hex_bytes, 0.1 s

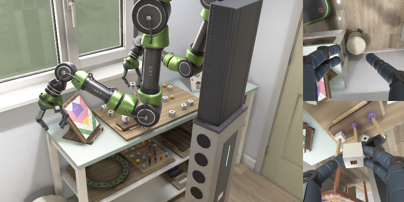R -82 819 1630, 8 95 -30, 97 -1 24, 27, tips 0 -22 145, 12 22 147, -12 22 146. L -370 737 1078, 0 100 0, -88 -1 -47, 43, tips 0 31 145, 12 -30 146, -12 -30 146. Base. Camera 1075, 2 49 87, 100 -3 0

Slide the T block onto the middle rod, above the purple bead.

79C80180F7A77D66ECE80800800800800800800800800800800800800800800800A7C800800800800800800800800800800800800
